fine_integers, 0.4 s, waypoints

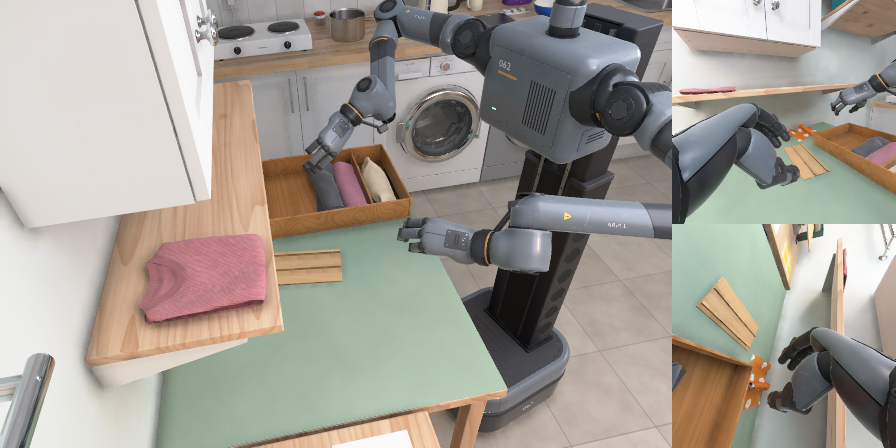R 537 -271 1044, 49 -51 -71, 72 69 0, 45, tips 17 16 124, 26 77 125, 6 78 124, -13 41 67. L 496 131 1065, -2 -72 -69, -81 42 -42, 39, tips 17 -20 124, 26 -75 125, 6 -75 125, -13 -40 66. Base. Camera 956 689 1699, -34 -69 -64, -88 47 -5
53666,-27102,104445,9363,22011,-3930,4487,1696,1627,12376,2631,7728,12475,560,7800,12424,-1315,4073,6669,49566,13130,106471,11615,-23183,9755,3852,1706,-1959,12382,2605,-7455,12466,560,-7466,12464,-1311,-4019,6640,0,0,0

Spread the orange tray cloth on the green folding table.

54242,-27348,98171,9359,22005,-3934,4470,1688,1651,12376,2649,7767,12472,560,7805,12425,-1307,4083,6670,49607,13107,100223,11615,-23177,9759,3854,1698,-1986,12381,2623,-7443,12467,560,-7476,12468,-1330,-4020,6683,0,0,5
